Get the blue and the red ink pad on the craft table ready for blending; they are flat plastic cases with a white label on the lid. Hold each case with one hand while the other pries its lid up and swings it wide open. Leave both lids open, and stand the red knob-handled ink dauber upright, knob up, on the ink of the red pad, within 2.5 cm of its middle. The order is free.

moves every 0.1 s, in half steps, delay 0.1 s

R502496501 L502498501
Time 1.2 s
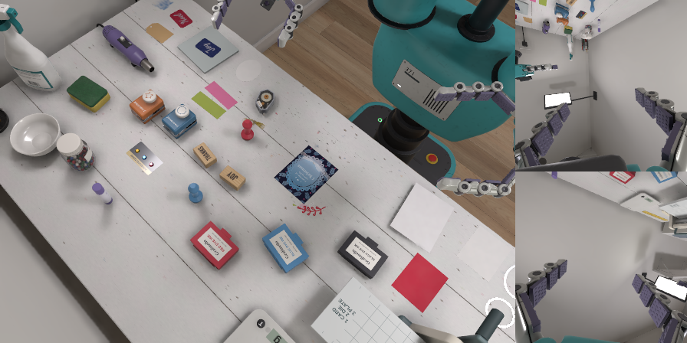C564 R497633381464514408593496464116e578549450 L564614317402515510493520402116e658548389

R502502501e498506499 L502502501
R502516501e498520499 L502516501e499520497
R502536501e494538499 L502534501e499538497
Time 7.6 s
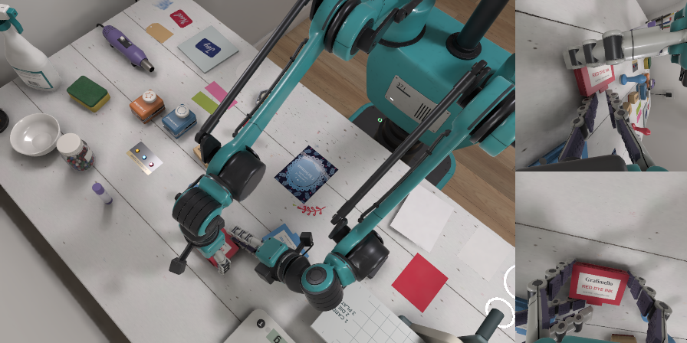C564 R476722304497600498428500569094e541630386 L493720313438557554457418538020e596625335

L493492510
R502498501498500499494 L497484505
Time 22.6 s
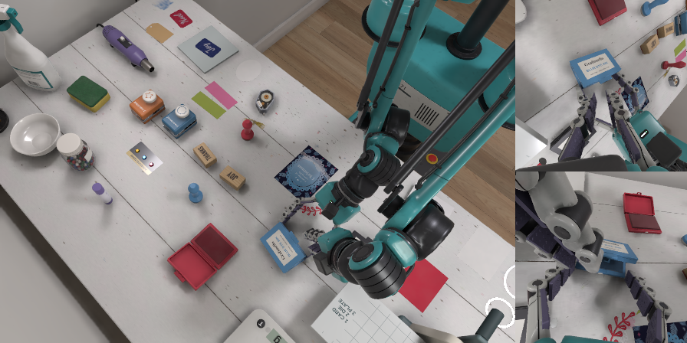C564 R527722312442571460444500583094e577598385 L532706308478589541459453579020e608597343

L460488508502498501500
R502498501 L457464484509488505500
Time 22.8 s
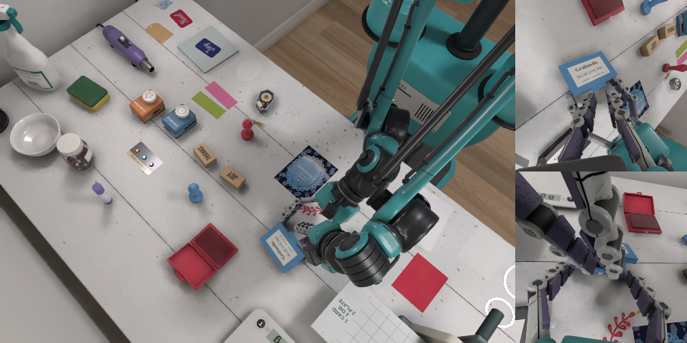C564 R527722312442571460444500583094e577598385 L529709311478589541459453578020e607598344

L453462473517476511500
L453476468519472515500
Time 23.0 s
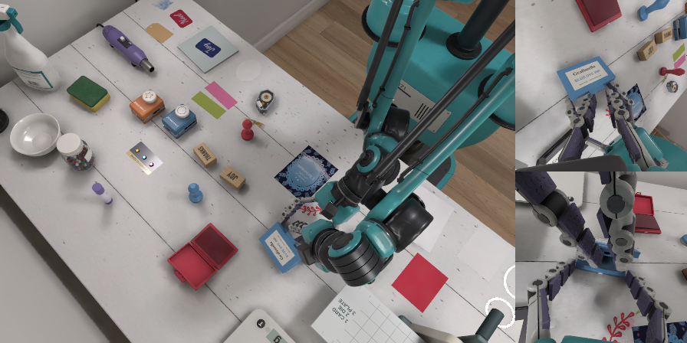C564 R527722312441571461444500583094e577598385 L526706310478588542458452577020e606598344

L456488472517472514500
L460498476516476513500
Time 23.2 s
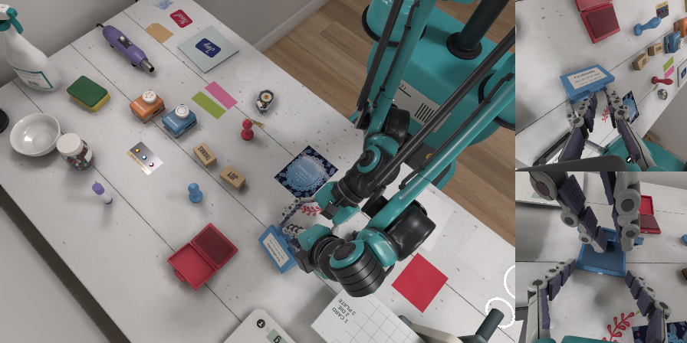C564 R527722312441571461444500583094e577598385 L521703306470584545453446569020e607601341

L463502480514478512500
L466506484514478512500
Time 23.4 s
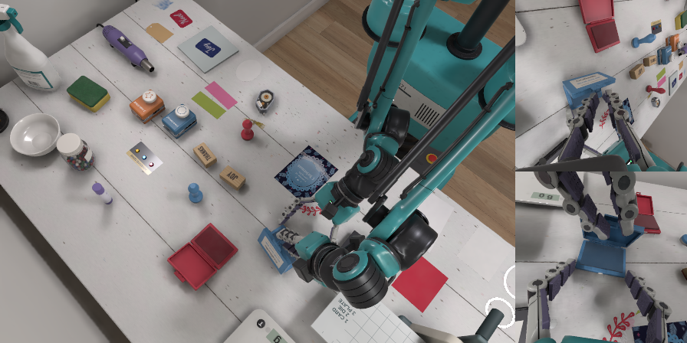C564 R527722312441571461444500583094e577598385 L519703304464581546450441564020e606603339

L469510486513478514500
L471512487513478514500
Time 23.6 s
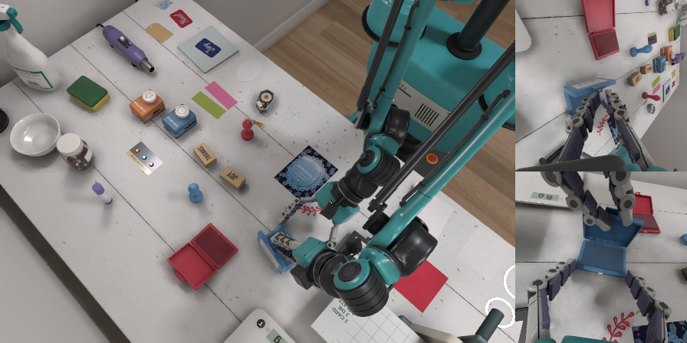C564 R527722312441571461445500583094e577598385 L516703302459578547448438558019e606605338

L471516487513478514500
L466524484513478514500
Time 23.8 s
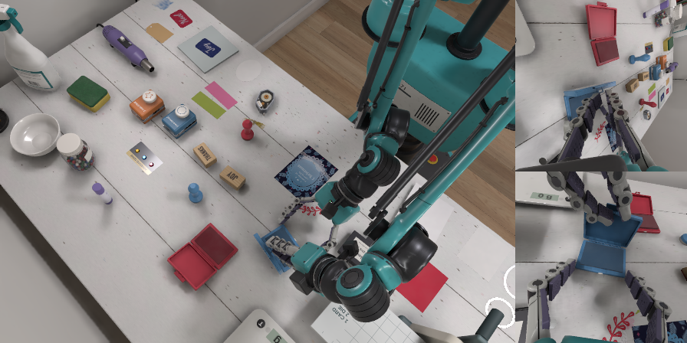C564 R527722312441571461445500583094e577598385 L514705301453575547447434553019e606606336

L465534481513476514500
L467542482510482512500
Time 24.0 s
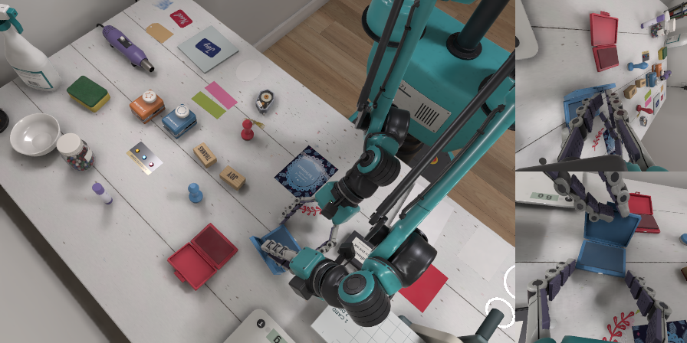C564 R527722312441571461445500583094e577598385 L512706300449572546446431548019e606608335

L474548486
L482544491501496503497
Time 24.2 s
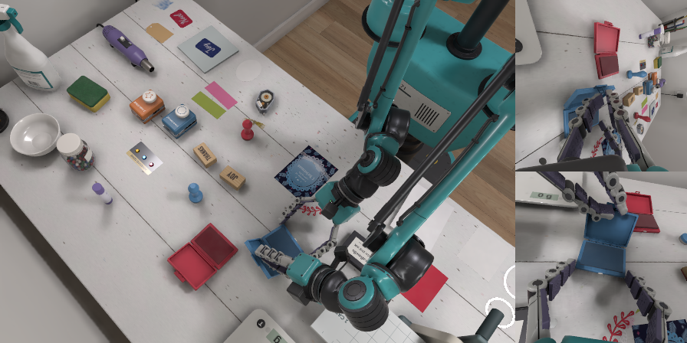C564 R527722312441571461445500583094e577598385 L509709298443568545447427542019e605611333

L489532494500500500500
L495516497
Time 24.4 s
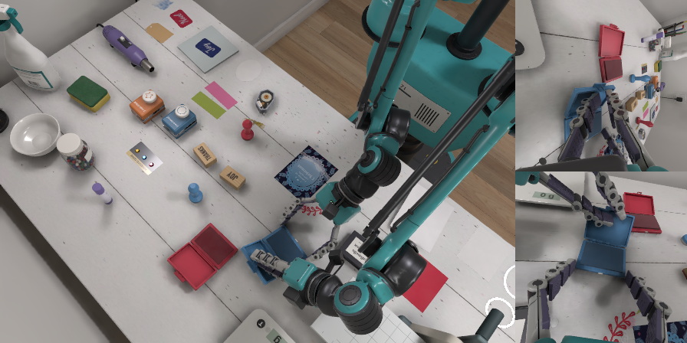C564 R527722312442571461444500583094e577598385 L507714297441567545447426541019e603617332

R499498502498500499512 L498502499
L505478496
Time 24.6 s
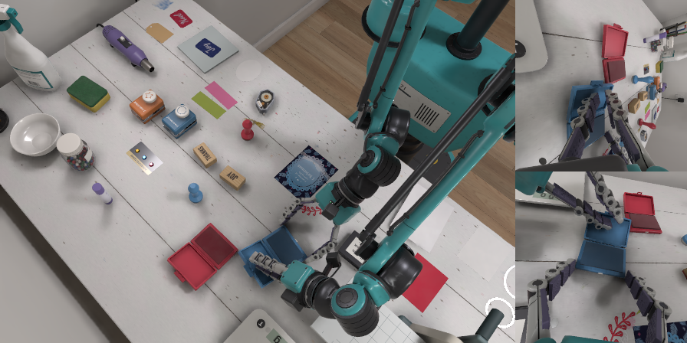C564 R527722312442571461444500583094e577598385 L506716296441567545447426541018e603618331

L511460492
L513460493
